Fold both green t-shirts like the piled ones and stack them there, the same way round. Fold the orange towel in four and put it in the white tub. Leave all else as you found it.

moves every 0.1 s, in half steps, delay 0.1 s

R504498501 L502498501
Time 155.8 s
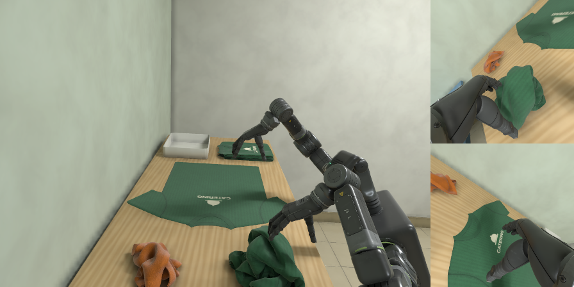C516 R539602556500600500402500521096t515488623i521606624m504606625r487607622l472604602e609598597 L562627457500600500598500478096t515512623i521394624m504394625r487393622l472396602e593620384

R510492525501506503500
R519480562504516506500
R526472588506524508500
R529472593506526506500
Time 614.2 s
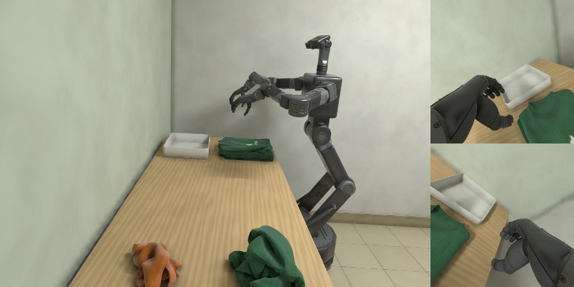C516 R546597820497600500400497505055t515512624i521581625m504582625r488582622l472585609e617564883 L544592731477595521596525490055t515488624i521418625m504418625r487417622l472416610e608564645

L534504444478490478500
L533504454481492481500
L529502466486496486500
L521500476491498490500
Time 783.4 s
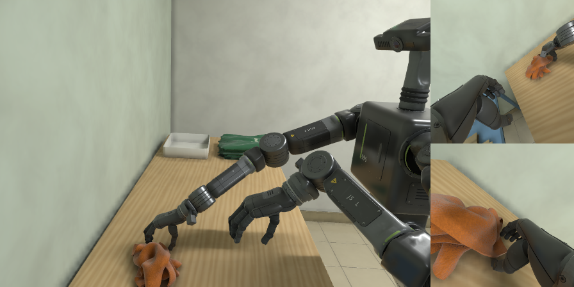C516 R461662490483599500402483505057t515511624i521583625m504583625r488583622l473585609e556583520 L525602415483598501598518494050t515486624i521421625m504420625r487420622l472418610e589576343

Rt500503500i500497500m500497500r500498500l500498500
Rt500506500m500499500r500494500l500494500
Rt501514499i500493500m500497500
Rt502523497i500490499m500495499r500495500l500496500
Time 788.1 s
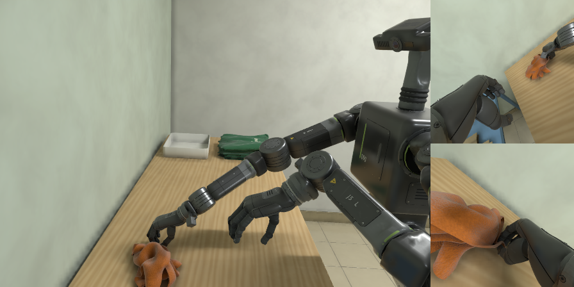C516 R460664490483598501402483505002t516545620i521560624m504562624r488560622l472563609e558587520 L525602415483598501598517494050t515486624i521421625m504420625r487420622l472418610e589576343

Rt503519491i500487495m500494498
Rt503522488i500485494m500494498r500498500
Rt503523487i500483494m501493498l500498500
R502500501t503523487r500498500
hold
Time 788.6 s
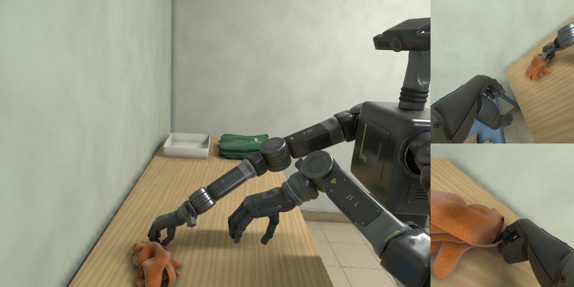C516 R461664490483598501402483505000t517547620i521560624m504559623r488559622l472561609e558587520 L525602415483598501598517494050t515486624i521421625m504420625r487420622l472418610e589576343

Rt503524486i498481493m500493497r500498500l500498500
Rm500492497r500498500
Rt503525486
Ri498480492m500492497r500498500l501499500
hold
Rm500491496l500499500
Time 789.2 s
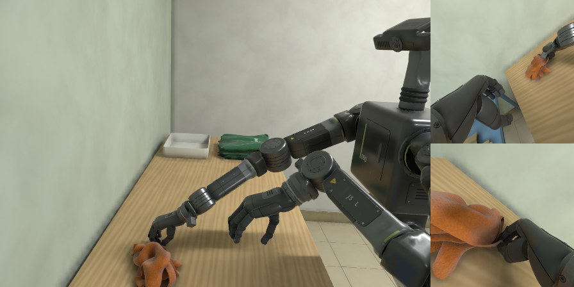C516 R460664490482598501402482505000t517548620i521560625m504558624r488556622l472558609e558587520 L525602415483598501598517494050t515486624i521421625m504420625r487420622l472418610e589576343

Rt504525485r500499500l500499500
hold
hold
R506478502499500502500i501479492e496494530
R508454501501500504500
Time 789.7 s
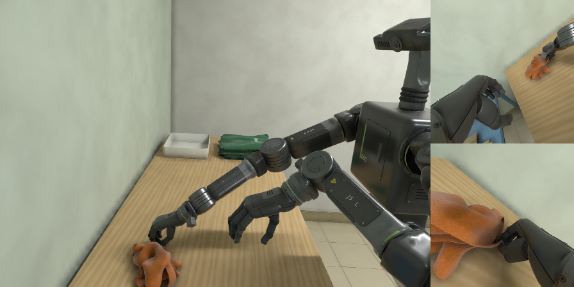C516 R461664490482598501402482505000t515548620i519560625m503557624r488554622l472557610e558587520 L525602415483598501598517494050t515486624i521421625m504420625r487420622l472418610e589576343

R508438501t505526485
R513436500501500504500i501479491l500499500
R518430502500500506500r500499500
R523426506m501491496
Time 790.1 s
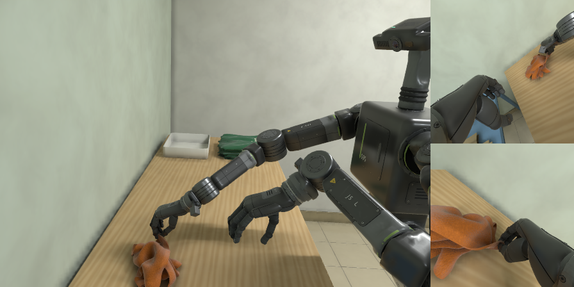C516 R462652490479598501402479505000t515548621i518560625m503557624r488554622l472556610e556582532 L525602415483598501598517494050t515486624i521421625m504420625r487420622l472418610e589576343

R526424509501500504500e498456559
R526422509501500504500
R526424509501500504500i502478491
R526424509499500504500m502491496
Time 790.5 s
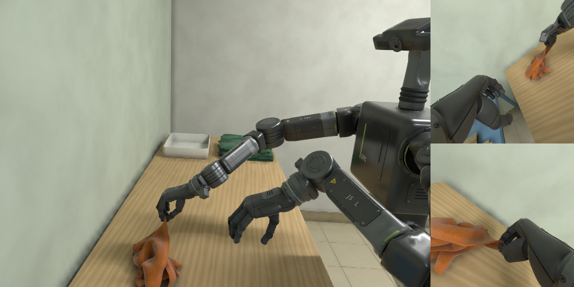C516 R467636491475597502403475505000t515548621i517560625m503557624r488553622l472556609e556574544 L525602415483598501598517494050t515486624i521421625m504420625r487420622l472418610e589576343

R526424509498500506500
R526424509500500506500t506526484e505460535
R526424509501500504500e504454531
R526424509501500504500
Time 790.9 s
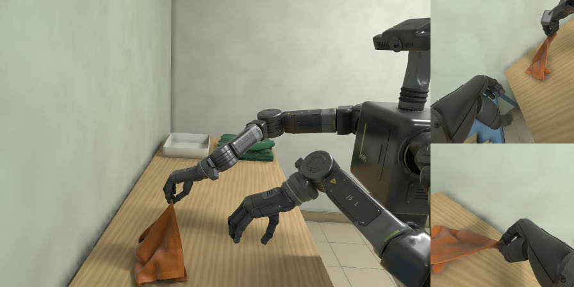C516 R472620493471596501405471505000t515548621i516560625m504557624r488553622l472556609e557567553 L525602415483598501598517494050t515486624i521421625m504420625r487420622l472418610e589576343

R526424509501500504500
R526424509501498504500
R526422509501498504500
R526424509500500506500e509462522
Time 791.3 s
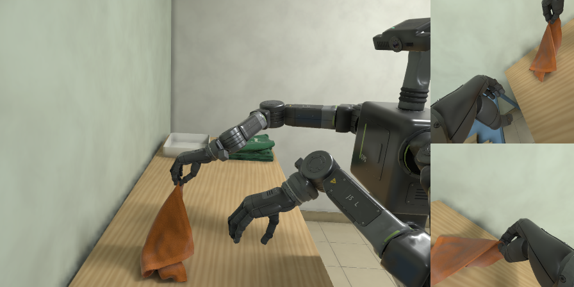C516 R477605495468595502405468504000t515548621i516560625m504557624r488553622l472556609e559559560 L525602415483598501598517494050t515486624i521421625m504420625r487420622l472418610e589576342

R528420512500500506500e510458520
R529416514500500506500e513458524
R528412516500500506500e517458525
R528418516500500506500
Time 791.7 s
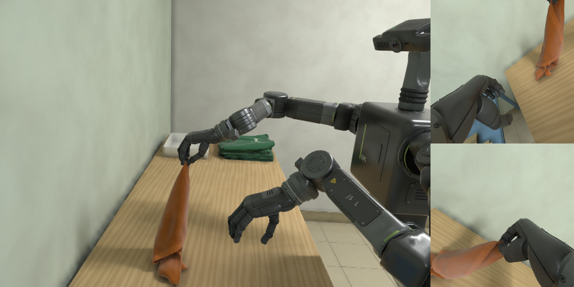C516 R483588497463593502407463504000t515548621i516560625m504557624r488553622l472556609e561550565 L525602415483598501598517494050t515486624i521421625m504420625r487420622l472418610e589576343

R526414517499500508500
R526414516499500508500
R528412516500500506500e517462517
R528416516502500507500e518458515
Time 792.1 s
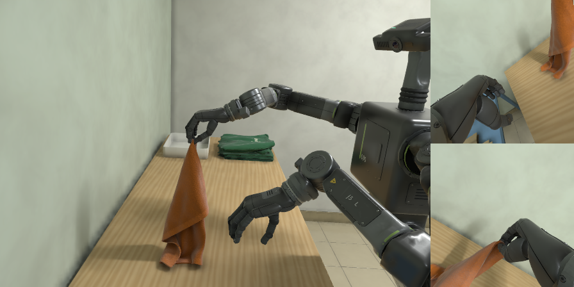C516 R488570500458591501409458505000t515548621i516560625m504557624r488553622l472556609e565543570 L525602415483598501598517494050t515486624i521421625m504420625r487420622l472418610e589576343

R526414517502500507500e520460515
R526414516500500506500e519464513
R528414516499500508500e521466514
R529414514499500508500e520462509
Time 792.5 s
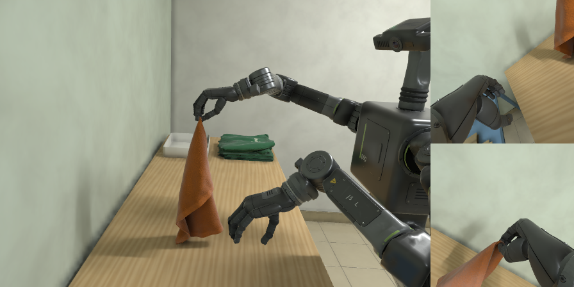C516 R493552503454589502412454504000t515548621i516560625m504557624r488553622l472556609e569535573 L525602415483598501598517494050t515486624i521421625m504420625r487420622l472418610e589576343

R528416516502500507500
R528414516502500507500
R528414516499500508500
R528414516499500508500
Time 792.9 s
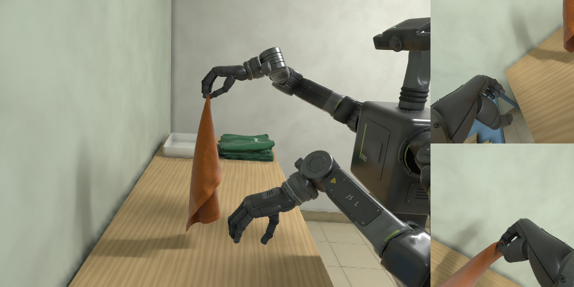C516 R498535506449586503414449504000t515548621i516560625m504557624r488553622l472556609e574528575 L525602415483598501598517494050t515486624i521421625m504420625r487420622l472418610e589576343

R528416516500500506500
R526420516500500506500e520468503
R518448510501500504500e515476501
R507480505
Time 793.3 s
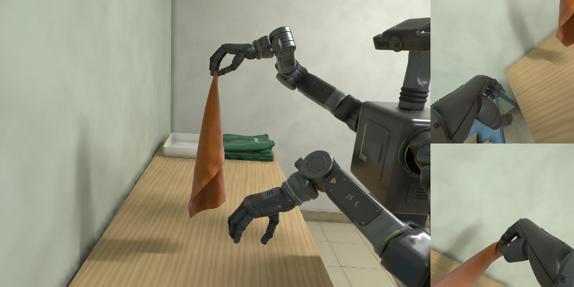C516 R503518509445583502417445504000t515548621i516560625m504557624r488553622l472556609e577522576 L525602415483598501598517494050t515486624i521421625m504420625r487420622l472418610e589576343

hold
R500500500
hold
hold
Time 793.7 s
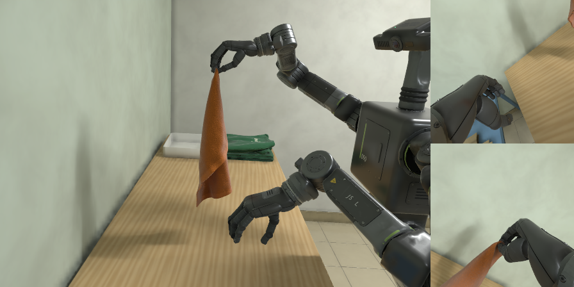C516 R503517509445583503417444504000t515548621i516560625m504557624r488553622l472556609e578521576 L525602415483598501598517494050t515486624i521421625m504420625r487420622l472418610e589576343

R504498501499500502500
hold
hold
hold
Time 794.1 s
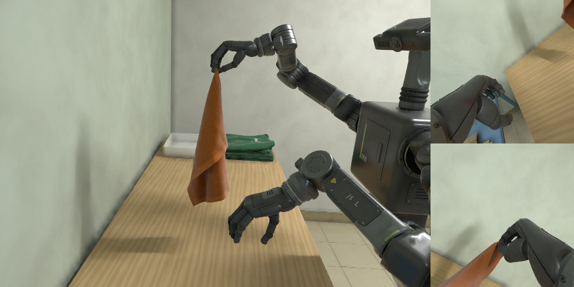C516 R503517509444583503417444504000t515548621i516560625m504557624r488553622l472556609e578521576 L525602415483598501598517494050t515486624i521421625m504420625r487420622l472418610e589576343

hold
hold
hold
hold
